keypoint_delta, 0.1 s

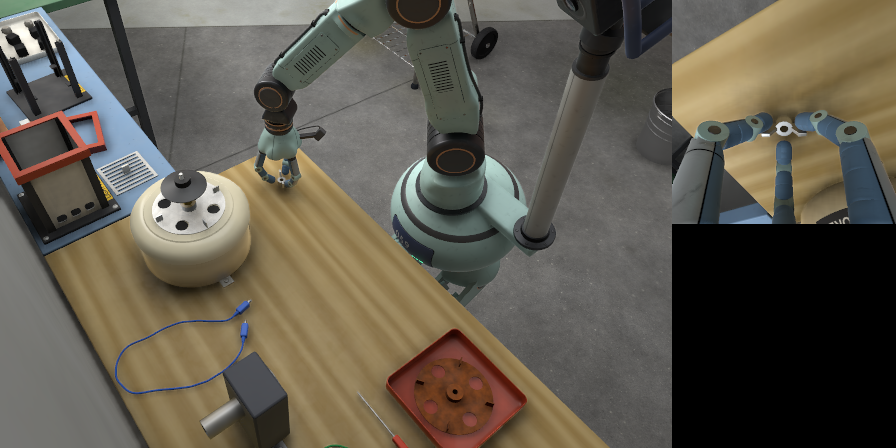R -88 932 906, 1 100 -1, -29 0 -96, 29, tips 0 -22 146, 19 11 146, -20 11 146. Base. Camera 955, 3 77 64, 100 -4 0

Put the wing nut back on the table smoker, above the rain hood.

R500508500498499495501499504t500500500i500500500m501499500 B500500500
